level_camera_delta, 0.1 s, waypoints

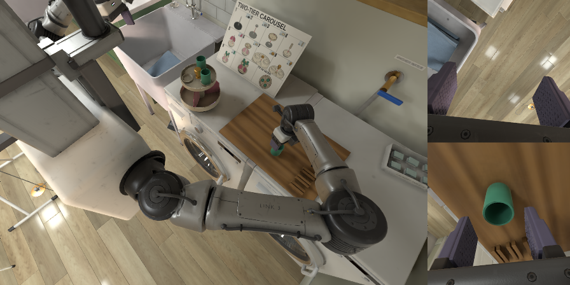R 253 670 355, 0 100 0, 88 0 48, 59. L -369 451 750, 20 98 -7, -35 0 -94, 94. Base. Camera 770, -2 88 47, 100 2 0

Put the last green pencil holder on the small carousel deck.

R500501501500499500500 L500500500 B500500500
